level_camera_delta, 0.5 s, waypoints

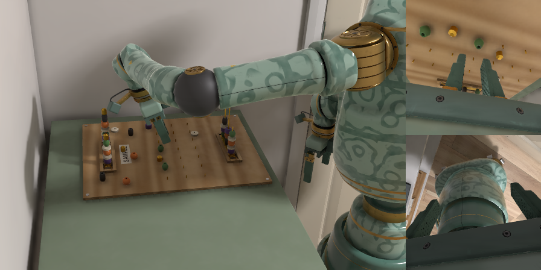R 360 868 1314, 0 100 0, 59 0 81, 110. L -74 685 1172, 34 94 7, -19 0 98, 25. Base. Camera 1583, 2 50 86, 100 -3 0

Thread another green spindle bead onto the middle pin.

R501501500 L486506500499500502500 B500500500
